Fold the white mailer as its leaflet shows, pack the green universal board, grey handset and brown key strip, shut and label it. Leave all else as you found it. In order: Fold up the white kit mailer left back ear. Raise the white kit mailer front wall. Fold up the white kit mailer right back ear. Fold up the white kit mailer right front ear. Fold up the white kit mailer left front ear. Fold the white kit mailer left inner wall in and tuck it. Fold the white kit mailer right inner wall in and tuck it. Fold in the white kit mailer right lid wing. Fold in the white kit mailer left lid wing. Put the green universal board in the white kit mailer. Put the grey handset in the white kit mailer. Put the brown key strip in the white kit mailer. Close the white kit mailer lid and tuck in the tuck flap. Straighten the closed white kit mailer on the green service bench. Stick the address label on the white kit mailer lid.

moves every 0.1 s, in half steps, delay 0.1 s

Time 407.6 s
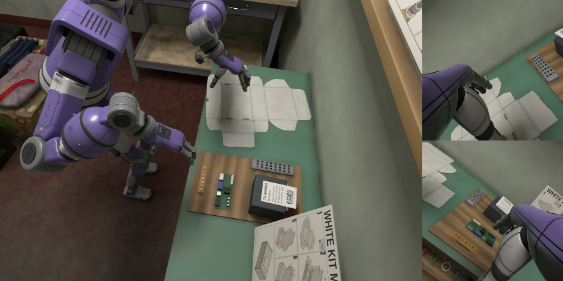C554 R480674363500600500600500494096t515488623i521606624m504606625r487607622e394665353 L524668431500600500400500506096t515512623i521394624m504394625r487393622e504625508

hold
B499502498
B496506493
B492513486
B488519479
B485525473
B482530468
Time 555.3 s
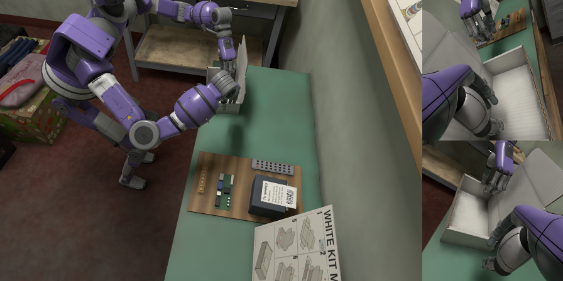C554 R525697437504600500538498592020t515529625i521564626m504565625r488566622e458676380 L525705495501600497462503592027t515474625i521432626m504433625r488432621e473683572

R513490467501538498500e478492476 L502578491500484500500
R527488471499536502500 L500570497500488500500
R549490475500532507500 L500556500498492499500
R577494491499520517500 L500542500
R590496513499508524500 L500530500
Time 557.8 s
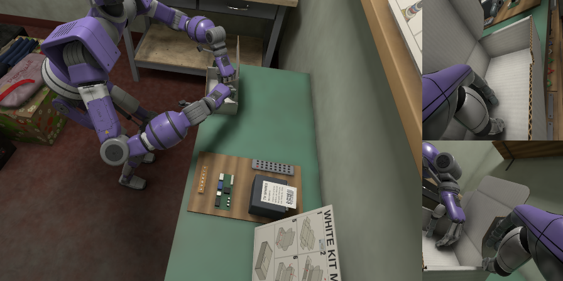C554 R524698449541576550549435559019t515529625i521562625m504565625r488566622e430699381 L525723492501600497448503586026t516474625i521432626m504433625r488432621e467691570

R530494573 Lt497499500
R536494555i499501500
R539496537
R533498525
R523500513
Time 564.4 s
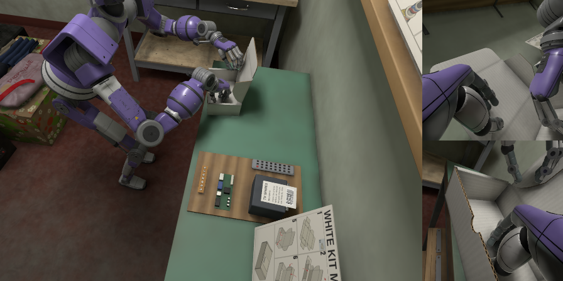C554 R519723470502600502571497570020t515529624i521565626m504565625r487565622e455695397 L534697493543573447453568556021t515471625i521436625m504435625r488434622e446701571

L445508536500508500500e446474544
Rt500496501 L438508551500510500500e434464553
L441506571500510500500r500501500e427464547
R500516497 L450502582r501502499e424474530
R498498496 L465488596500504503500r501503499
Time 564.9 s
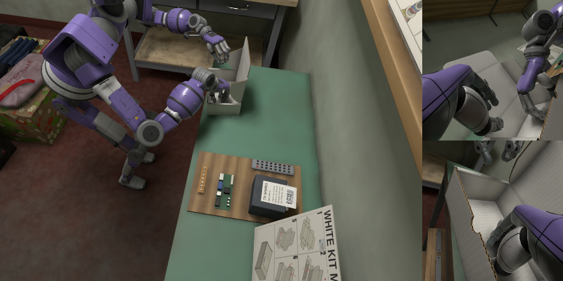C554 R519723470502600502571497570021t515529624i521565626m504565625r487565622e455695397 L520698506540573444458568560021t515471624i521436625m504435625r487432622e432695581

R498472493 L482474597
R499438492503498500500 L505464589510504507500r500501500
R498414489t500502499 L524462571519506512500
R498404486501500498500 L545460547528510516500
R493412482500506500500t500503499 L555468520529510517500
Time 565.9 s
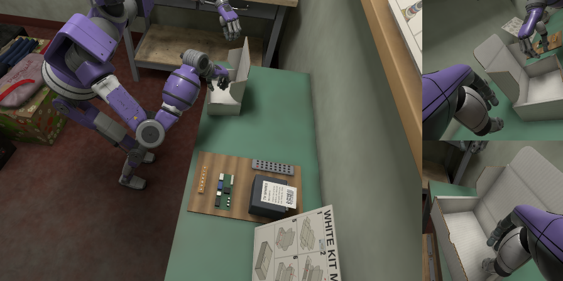C554 R515697460505600503581495559021t515529624i521565626m504565625r487565622e459687391 L531685530517593468455537581021t515471624i521436625m504435625r488435622e447663597

R479484459500528500500 L536484505518504509500
R478484443501532498500 L532484501516504509500
R477484425501534498500 L524486501514504508500
R479488409500534500500 L514490501
R485492401500530503500e446480442
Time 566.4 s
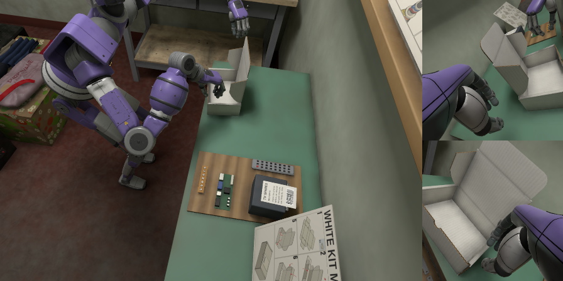C554 R509692445507600502594493534021t515529624i521565626m504565625r487565622e451687383 L539681532509598481456521587021t515471624i521436625m504435625r488435622e462663591

R490498394499528504500e439476438
R493500394499526504500
R492500391499526502500
R493500394499526502500
R492500391499526502500
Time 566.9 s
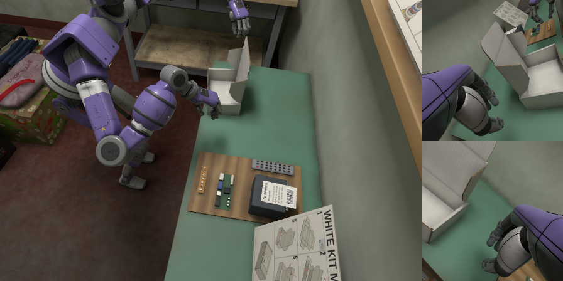C554 R506692418505600501599495510021t515529624i521565626m504565625r487565622e435681368 L539681532509598481456521587021t515471624i521436625m504435625r488435622e463663590

R494500392500524503500
R492500391500526503500
R493500394500526503500
R493500394498526503500
R492500391498526503500
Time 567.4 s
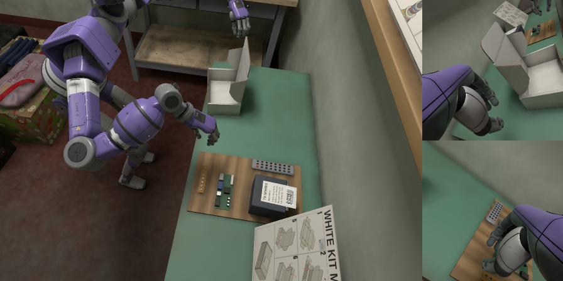C554 R504692390503600501599498487021t515529624i521565626m504565625r487565622e418672359 L539681532509598481456521587021t515471624i521436625m504435625r488435622e463663590

R493500390499526502500
R493500394499524502500
R493498400500524503500
R494498412500520503500
R494500428499516502500
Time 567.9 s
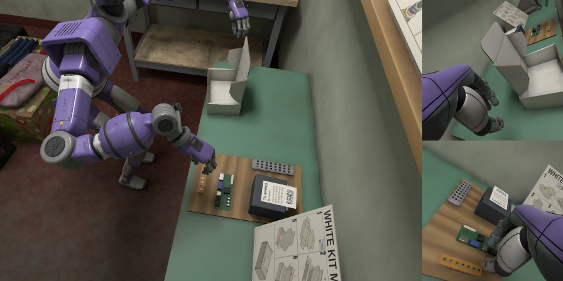C554 R502691363500600501594500466021t515529624i521565626m504565625r487565622e408663355 L539681532509598481456521587021t515471624i521436625m504435625r488435622e463663590

R495500454497512500500
R498500476
hold
hold
hold
Rt500498501i500503501m500498499
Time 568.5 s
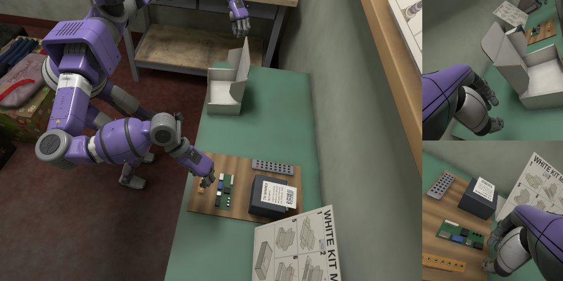C554 R501691354500600500591500459021t515529624i521565626m504565625r487565622e406660354 L539681532509598481456521587021t515471624i521436625m504435625r488435622e463663590

Rt500488502i499514502m501488490r501493496
Rt500473502i497529501m501481474r502478480
Rt500466499i495533498m502480462r502475462
Rt500471496i495526496m501493465r502484455
Rm501498476
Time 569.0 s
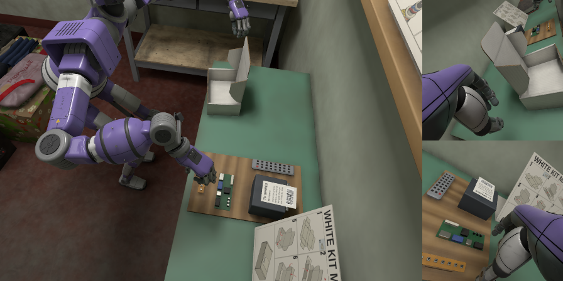C554 R501691354500600500591500459056t515499626i517598626m505543592r489540592e406660354 L539681532509598481456521587021t515471624i521436625m504435625r488435622e463663590

Rr501501483
Rm500499495r500501493
Rm500500498
B500499501
B499496505
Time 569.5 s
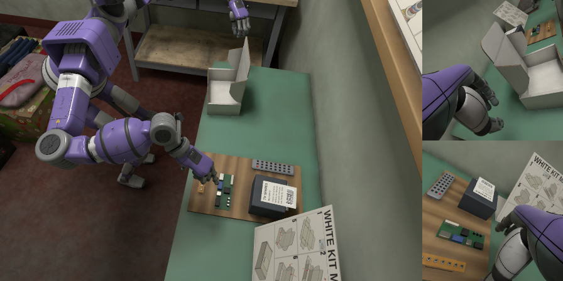C554 R501691354500600500591500459070t515488623i515604624m506543575r490540567e406660354 L539681532509598481456521587021t515471624i521436625m504435625r488435622e463663590

B498489513
B496482522
B495475530
B494469537
B494466541
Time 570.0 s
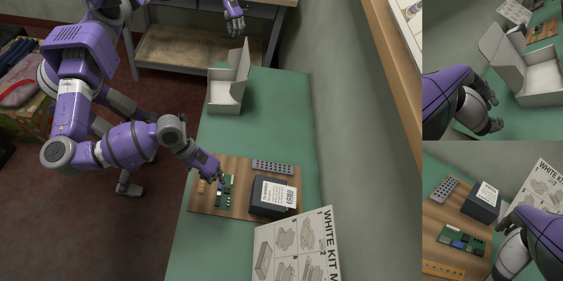C554 R507691354500600499594500466070t515488623i515604624m506544574r490540566e411660348 L532681534510598482450521584021t515471624i521436625m504435625r488435622e454663587

L500500497 B494465542
B494465542
B494467540
B494471536
B495476529
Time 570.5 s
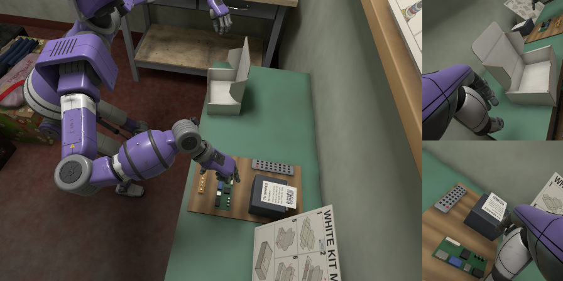C554 R518691354500600500598500480070t515488623i515604624m506544574r490540566e424660335 L517681536513598483438521576021t515471624i521436625m504435625r488435622e432663578

B497483521
B498491512
hold
hold
hold
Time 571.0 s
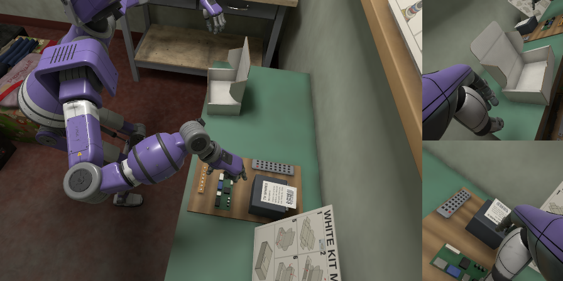C554 R523691355500600500599500485070t515488623i515604624m506544574r490540566e431660330 L512681536514598484434521572021t515471624i521436625m504435625r488435622e423663572

hold
hold
hold
hold
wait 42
R502524504t500509502i500497501
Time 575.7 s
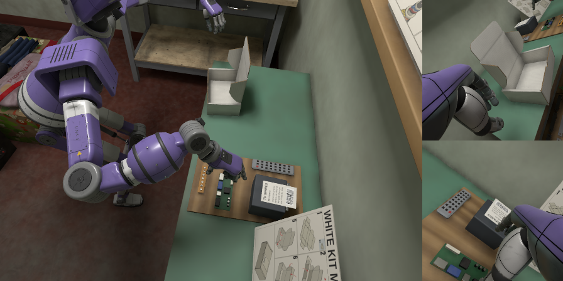C554 R523691355500600500599500485070t515488623i515604624m506544574r490540566e431660330 L512681537514598484434521572021t515471624i521436625m504435625r488435622e423663573

R504548508t500515502i500491501
R506572512t500509501i500488501
R506582512501502498500t500505500i500490500
R504584508t500504500
R502578501t500508500i500501500r500500499
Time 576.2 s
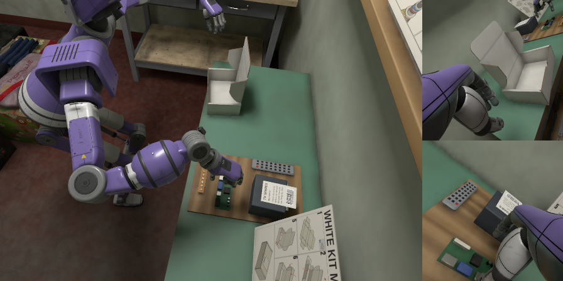C554 R524706358500600500599500484051t515500624i515590626m506544574r490540566e431667332 L512681537514598484434521572021t515471624i521436625m504435625r488435622e423663573

R500566500500500500500t501521500i501487501m500500497r500500497
R500552500t500503500i500497500m500500499r500500499
R500538500t501510500i501486499m500500498r500500499
R500528500t500490500i500507499m500500502r500500502
R500514500
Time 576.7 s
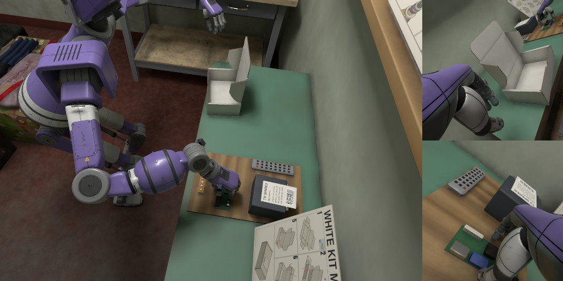C554 R524721358500600500599500484033t516514625i516580626m506544572r490540565e429674334 L512681537514598484434521572021t515471624i521436625m504435625r488435622e423663573

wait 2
R500500500
Rt500502500i500498500
Rt500503500i500496500
Rt500503500
Rt500503500i500496500
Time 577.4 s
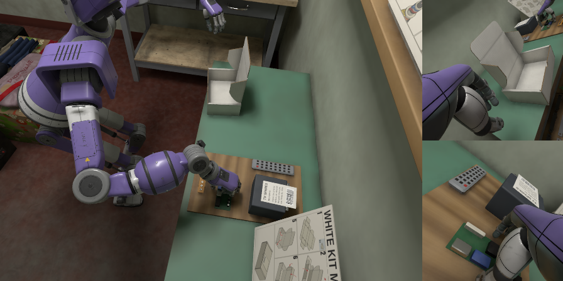C554 R524722358500600500599500484044t515506625i515587626m506544574r490540566e429675335 L512681537514598484434521572021t515471624i521436625m504435625r488435622e423663573

Rt500503500i500496500
Ri500496500
Rt500503500i500496500
Ri500496500
Rt500503500i500496500
Rt500503500i500495500
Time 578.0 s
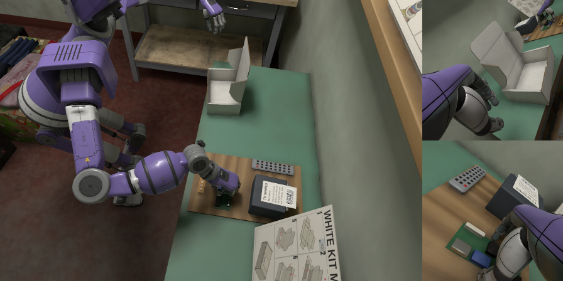C554 R524722358500600500599500484036t515511625i515581626m506544574r490540566e429675335 L512681537514598484434521572021t515471624i521436625m504435625r488435622e423663573

Rt500503500i500495500
Rt500503500i500495500
Rt500504500i500494500
Rt500504500i500494500
Rt500499500i500494500
